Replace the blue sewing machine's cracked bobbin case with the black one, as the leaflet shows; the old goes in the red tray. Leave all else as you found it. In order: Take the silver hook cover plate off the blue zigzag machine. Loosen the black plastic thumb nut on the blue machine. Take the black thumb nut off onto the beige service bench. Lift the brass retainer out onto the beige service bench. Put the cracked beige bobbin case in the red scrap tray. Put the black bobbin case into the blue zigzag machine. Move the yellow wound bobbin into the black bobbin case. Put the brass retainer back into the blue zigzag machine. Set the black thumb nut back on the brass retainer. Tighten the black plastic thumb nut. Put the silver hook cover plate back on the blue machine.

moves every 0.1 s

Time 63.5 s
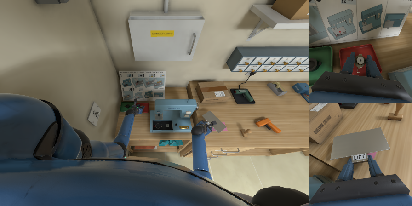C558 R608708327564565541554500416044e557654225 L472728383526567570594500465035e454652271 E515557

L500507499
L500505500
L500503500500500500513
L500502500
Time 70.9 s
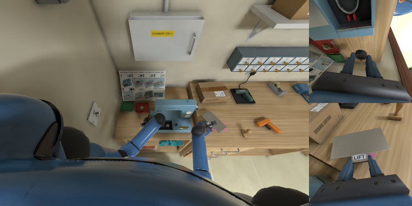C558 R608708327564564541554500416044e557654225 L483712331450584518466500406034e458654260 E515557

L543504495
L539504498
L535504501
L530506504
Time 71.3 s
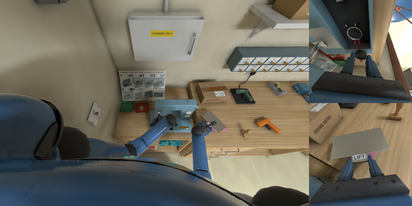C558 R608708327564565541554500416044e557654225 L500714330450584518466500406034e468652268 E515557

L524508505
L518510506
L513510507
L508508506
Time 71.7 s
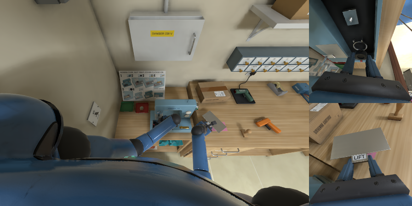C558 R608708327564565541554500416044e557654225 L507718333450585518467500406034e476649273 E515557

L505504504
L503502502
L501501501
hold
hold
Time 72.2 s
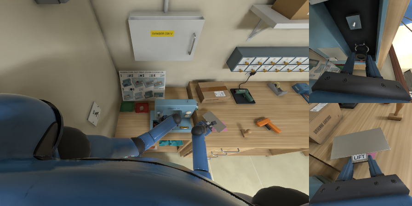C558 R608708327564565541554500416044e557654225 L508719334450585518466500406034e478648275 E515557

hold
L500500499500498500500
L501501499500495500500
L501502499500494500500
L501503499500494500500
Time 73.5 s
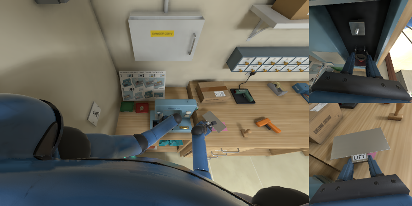C558 R608708327564565541554500416044e557654225 L509724334448585512477500403034e482646278 E515557

L500501500
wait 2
L500501500500500500510
L500501500500500500509
hold
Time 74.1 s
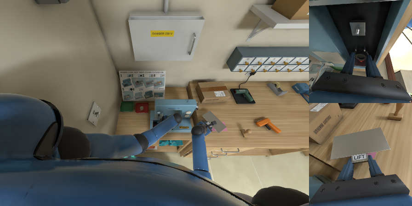C558 R608708327564564541554500416044e557654225 L509724334448584512478500402039e482646279 E515557

hold
L500498500
L499494499
L498489498500500499500
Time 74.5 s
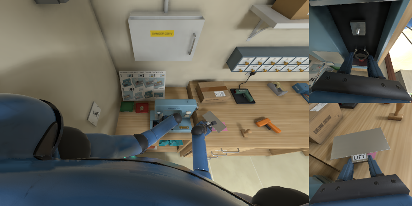C558 R608708327564565541554500416044e557654225 L509723334448585512478500402043e482646278 E515557

L495485497500499497500
L489483493500495492491
L480484488501491487500
L472487487502488482500
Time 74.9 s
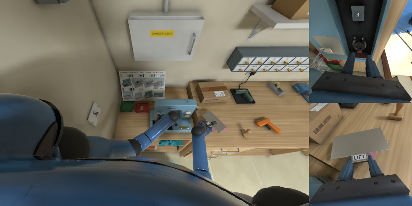C558 R607708327564565541554500416044e557654225 L504716330458590509485503401034e471651271 E515557

L466491487503485478500
L465495493505483477500
L467499502506482477500
L474502514507481478500
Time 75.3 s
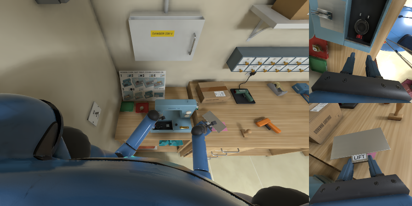C558 R608708327564564541554500416044e558654225 L490713328489599509512510401034e454654255 E515557

L482504526508480479500
L488504536509480480500
L491502542510480480500
L492502545510479481500
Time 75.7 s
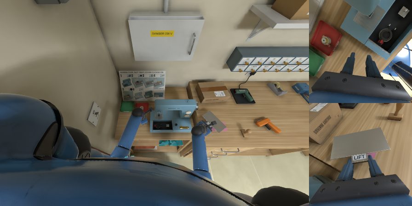C558 R608708327564565541554500416044e557654225 L483715343517596523546513412034e452654252 E515557

L490502545511478482500
L488502543512478483500
L488502542512478483500
L487504541512478484500
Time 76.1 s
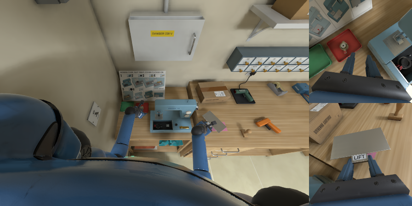C558 R608708327564565541554500416044e557654225 L479716360529586543572510431034e454654256 E515557

L487507539512477486500
L487508536511480488500
L490510531508485491500
L493509524505490494500
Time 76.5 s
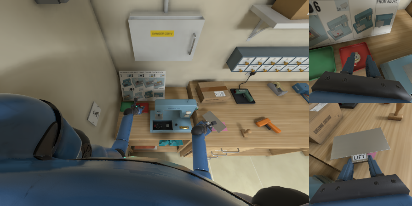C558 R608708327564565541554500416044e557654225 L473719376528571565591502458034e454653263 E515557

L497507515503495497500
L500504508
L501501503
hold
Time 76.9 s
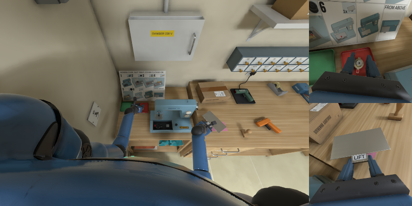C558 R608708327564565541554500416044e557654225 L472721383526567570594500465034e454653267 E515557

hold
L500501500
hold
hold
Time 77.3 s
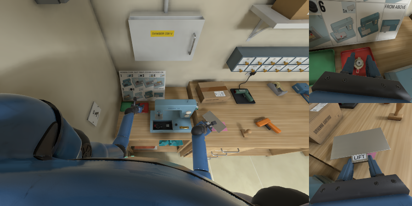C558 R608708327564565541554500416044e557654225 L472722383526567569594500465034e454653268 E515557

hold
L500502500
L500505500
L500508500
L500510500
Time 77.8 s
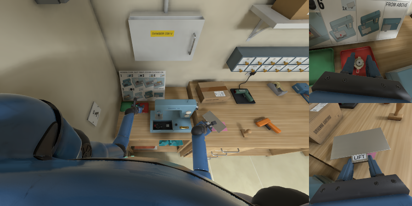C558 R608708327564565541554500416044e557654225 L472724383526567569594500465034e454653269 E515557

L500510500
L500508500
L500506499
L500503499500500500466
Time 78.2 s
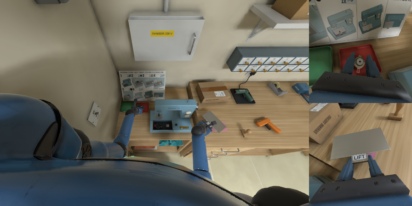C558 R608708327564565541554500416044e557654225 L472728383526567569594500465034e454652270 E515557

L500502500
L500501500
hold
hold
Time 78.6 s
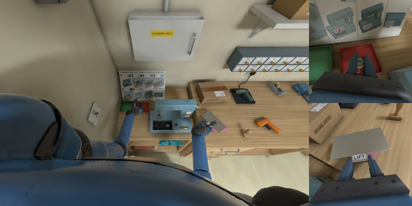C558 R608708327564565541554500416044e557654225 L472729383526567569594500465019e454652271 E515557

hold
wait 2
L500497500
L500492499
L501485494
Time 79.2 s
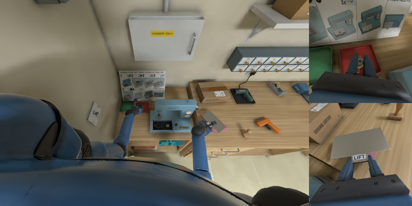C558 R608708327564565541554500416044e557654225 L472726382526567569594500465019e454653270 E515557

L502480486
L506477475
L510478464501502500500
L514483458501507500500
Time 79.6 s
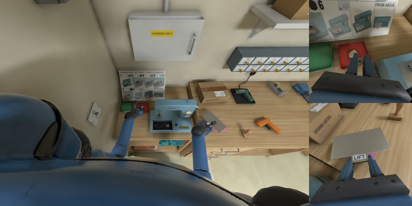C558 R608708327564565541554500416044e557654225 L475717370528567569593500462019e453654255 E515557

L516488456500511500500
L516493458500515500500
L515495459500518499500
L515495459500519499500
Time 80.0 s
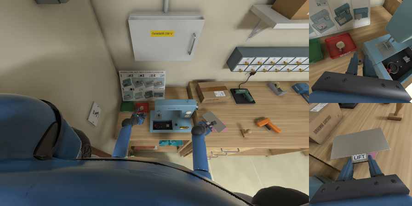C558 R608708327564564541554500416044e557654225 L482713351543567561582500442019e452652240 E515557

L515495460500519500500
L518496465500519500500
L522497471500519499500
L528499481500519499500
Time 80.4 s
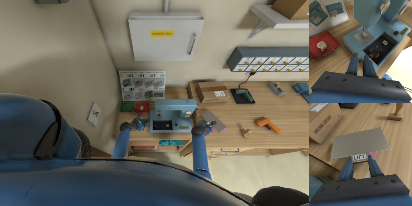C558 R608708327564564541554500416044e557654225 L491712336558567546562500422019e452651233 E515557

L532500491500519500500
L534502496499518500500
L534504497499516500500
L530506498500512500500
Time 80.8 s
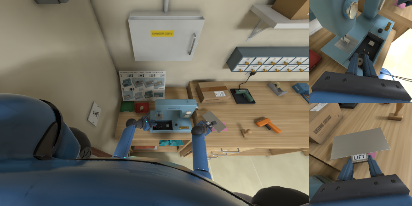C558 R608708327564565541554500416044e557654225 L506713334568567530540500408019e451652240 E515557

L524507499500508499500
L515506499500504499500
L508504500
L504502500
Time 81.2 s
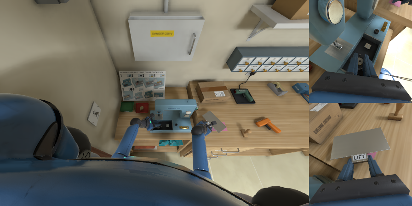C558 R608708327564565541554500416044e557654225 L512716334570567526535500406019e451653245 E515557

L501501500
hold
hold
hold
L500501500
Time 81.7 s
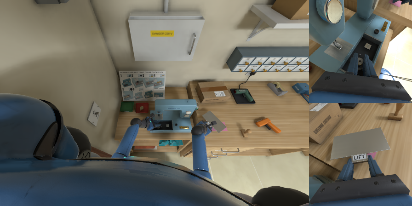C558 R608708327564565541554500416044e557654225 L512716334570567526535500406019e451653245 E515557

L500503500
L500505500
L500506500
L500507500
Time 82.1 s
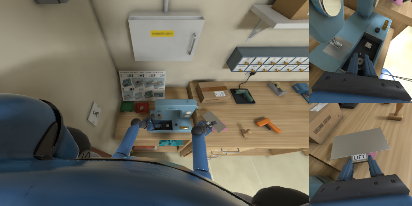C558 R608708327564565541554500416044e557654225 L512718334570567526535500406019e451653246 E515557

L500506500
L500505500
L500503500
hold
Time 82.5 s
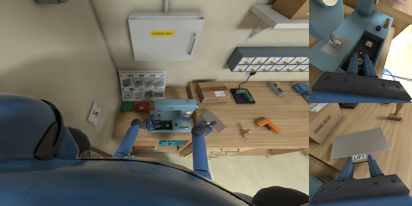C558 R608708327564565541554500416044e557654225 L512720334570567526535500406019e451653247 E515557

L499501500
hold
hold
hold
L500501500500500501515
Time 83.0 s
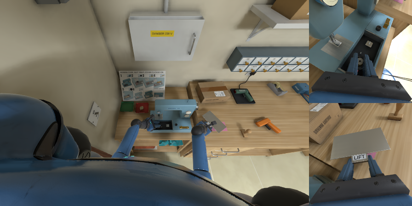C558 R608708327564565541554500416044e557654225 L512721334570567526535500406019e451653247 E515557

hold
hold
hold
hold
hold
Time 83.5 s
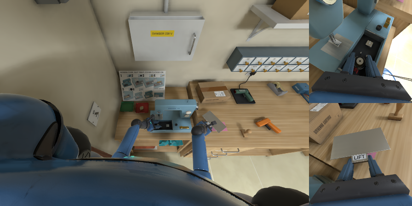C558 R608708327564565541554500416044e557654225 L512721334569567526535500406034e451653247 E515557

L500497499
L500494499
L502489497500501500500
L506483494500502500500
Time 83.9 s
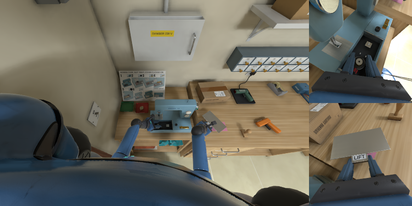C558 R608708327564565541554500416044e557654225 L512718334569567526535500406034e451653246 E515557

L514481490500504500500
L524481487500505499500
L534484488500507499500
L542489492500508500500
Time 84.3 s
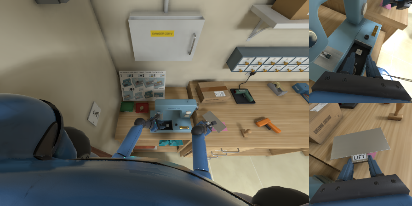C558 R608708327564564541554500416044e557654225 L523710329571567521528500404034e449653246 E515557

L546493495500509500500
L548496497500509500500
L546497499500509500500
L543498500499508499500
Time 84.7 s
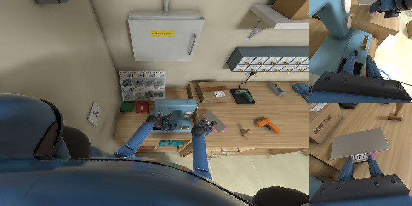C558 R608708327564565541554500416044e557654225 L543708327573567511514501401034e455654257 E515557

L536500499499508499500
L530501499500508500500
L522501500500506500500
L514501500500504500500
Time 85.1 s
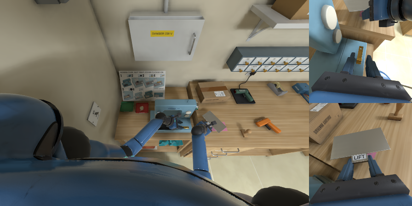C558 R608708327564565541554500416044e557654225 L557709327574567502503500400034e463653266 E515557

L507500500
L503500500500501500500
hold
hold
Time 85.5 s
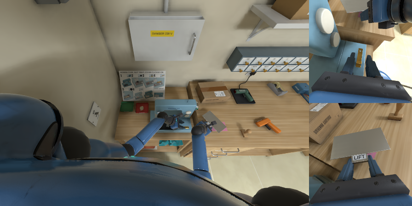C558 R608708327564564541554500416044e557654225 L559709327574567501501500400034e465652268 E515557

hold
hold
L500502500
L500505499
L501508499
